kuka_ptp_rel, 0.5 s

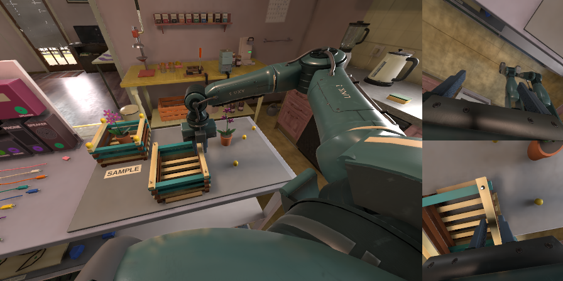R joints 104 47 -112 109 -84 76 78, 433 -199 125, 0 0 -100, -31 -95 0, 25. L joints 140 92 -130 132 -84 99 -139, 297 358 190, -1 0 -100, -1 -100 0, 110. Torso joints 431. Base. Head -31 43. Camera 100 -43 514, 62 -38 -68, -52 -85 0

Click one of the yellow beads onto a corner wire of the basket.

R: PTP_REL {A1 3.82, A2 0.19, A3 0.68, A4 -4.74, A5 4.52, A6 3.37, A7 -6.09}
R: GRIP(39.8)
L: PTP_REL {A1 0.07, A2 -0.16, A3 0.06, A4 -0.05, A5 0.17, A6 0.04, A7 0.08}
